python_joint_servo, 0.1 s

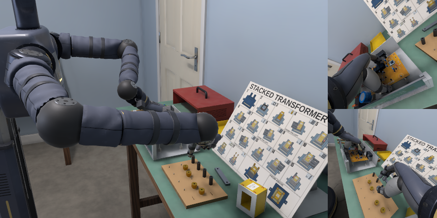R joints 72 74 -85 86 140 -54 -52, 514 -332 952, -13 40 -91, 69 69 21, 23, tips 15 28 124, 24 66 125, 6 66 125, -10 40 66, -21 39 60. L joints 84 6 -108 105 37 -91 113, 485 -53 892, 13 4 -99, -99 -9 -13, 76, tips 15 -1 124, 24 -92 125, 6 -92 125, -10 -42 56, -22 -42 51. Torso joints 704. Base. Camera 244 -1076 1397, 22 90 -37, 97 -24 -2
right.servo_j([1.259, 1.283, -1.489, 1.493, 2.437, -0.948, -0.900])
right.gripper.move(0.023)
right.move_thumb(0.015, 0.028, 0.124)
right.move_index(0.024, 0.066, 0.125)
right.move_middle(0.006, 0.066, 0.125)
right.move_ring(-0.010, 0.040, 0.066)
right.move_little(-0.021, 0.039, 0.060)
left.servo_j([1.464, 0.103, -1.891, 1.839, 0.646, -1.586, 1.969])
left.gripper.move(0.076)
left.move_thumb(0.015, -0.001, 0.124)
left.move_index(0.024, -0.092, 0.125)
left.move_middle(0.006, -0.092, 0.125)
left.move_ring(-0.010, -0.042, 0.056)
left.move_little(-0.022, -0.042, 0.051)
torso.move(0.704)
base.move(0.000, 0.000, 0.000)

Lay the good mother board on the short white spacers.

right.servo_j([1.259, 1.283, -1.489, 1.492, 2.438, -0.948, -0.901])
right.gripper.move(0.024)
right.move_index(0.024, 0.067, 0.125)
right.move_middle(0.007, 0.066, 0.125)
left.servo_j([1.458, 0.099, -1.894, 1.832, 0.638, -1.584, 1.971])
left.gripper.move(0.061)
left.move_thumb(0.016, -0.015, 0.125)
left.move_index(0.024, -0.084, 0.126)
left.move_middle(0.006, -0.087, 0.125)
left.move_ring(-0.011, -0.043, 0.056)
left.move_little(-0.021, -0.041, 0.051)
